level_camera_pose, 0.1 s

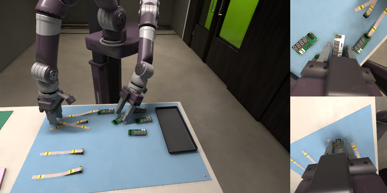R -339 527 522, -8 100 0, 10 0 100, 33. L -68 529 569, -39 85 -35, -67 -1 74, 49. Camera 556, 4 59 80, 100 -7 0
R415632380492600500510500600033 L483632392461585465433499574049

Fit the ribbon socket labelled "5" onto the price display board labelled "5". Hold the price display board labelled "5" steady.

R415634380492600501510500600033 L483634392461585465432499573045
